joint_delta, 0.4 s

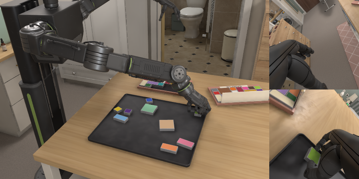R joints 87 20 -115 48 -104 40 -130, 725 -193 861, 0 0 -100, 99 -10 0, 13, tips 14 21 90, 15 57 91, 5 38 53, -8 34 48, -18 34 43. L joints 125 69 -112 105 77 -72 49, 539 359 1091, 0 0 -100, -98 -20 0, 81, tips 13 10 103, 18 -89 104, 3 -90 105, -11 -90 102, -24 -88 86. Torso joints 701. Base. Camera 704 -1089 1496, -22 83 -50, 97 23 -5

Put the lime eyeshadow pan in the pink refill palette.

R560481493589464573609487t501506498i501493498m500500500r499501499l500501500 L500500500500500500499500 B500500500
